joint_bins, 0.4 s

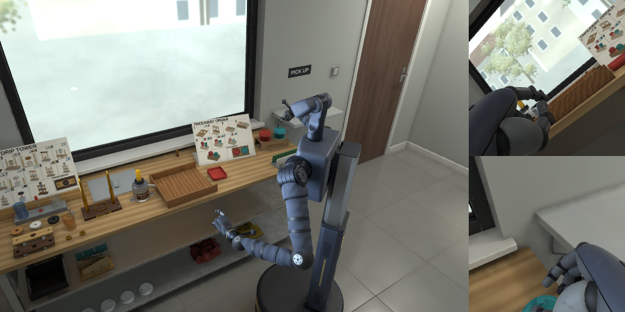R joints 3 59 30 73 37 -59 64, 483 -768 1011, 58 8 -81, 14 -99 0, 14, tips 15 26 124, 15 67 125, 6 43 74, -10 40 66, -21 39 60. L joints -33 34 5 111 -38 23 64, 417 264 863, 67 -33 -66, -56 36 -75, 0, tips 33 -78 94, 28 -110 121, 6 -40 64, -10 -37 59, -22 -38 54. Torso joints 740. Base. Camera -245 1372 2041, 39 -76 -51, -89 -46 1

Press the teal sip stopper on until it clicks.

129 129 128 127 129 127 127 43 128 125 128 128 131 128 128 128 128 128 128 128 128 128 128 128 128 128 128 128 128 128 0 128 128 128 128 128 128 128 128 128 128 128 128 128 128 128 128 128 128 128
